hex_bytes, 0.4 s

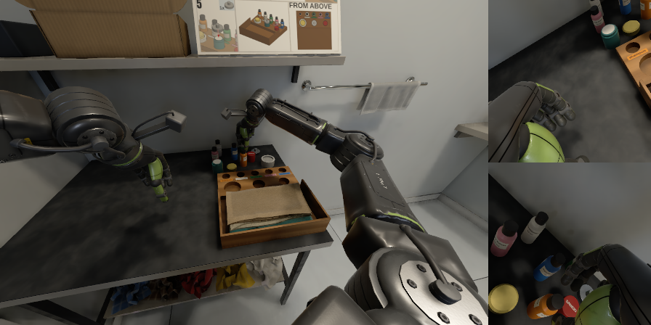R -2 335 596, 0 100 0, -34 0 94, 35, tips 15 22 124, 24 72 125, 6 72 125, -10 40 66, -21 39 60. L -192 283 285, 14 99 -10, 32 -14 -94, 46, tips 15 -16 124, 21 -77 125, 4 -78 125, -13 -78 122, -28 -80 109. Base. Head -33 35. Camera 444, 0 58 81, 100 0 0

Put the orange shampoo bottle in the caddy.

80581282B800800800A0780080080080080080080080080080080080080080080080080080080080080084C800800800800800800800800800800800800800800800800800800800800
